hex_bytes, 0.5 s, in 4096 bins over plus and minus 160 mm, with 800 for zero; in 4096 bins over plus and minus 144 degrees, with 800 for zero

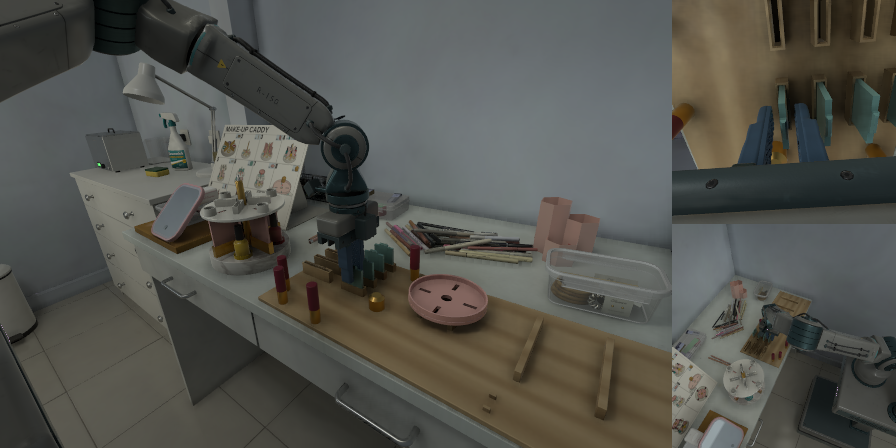R 9 300 509, 1 100 0, 65 0 76, 18. Base. Camera 349, -2 37 93, 100 7 0

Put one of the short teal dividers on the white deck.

80180278D800804800FF4800800800
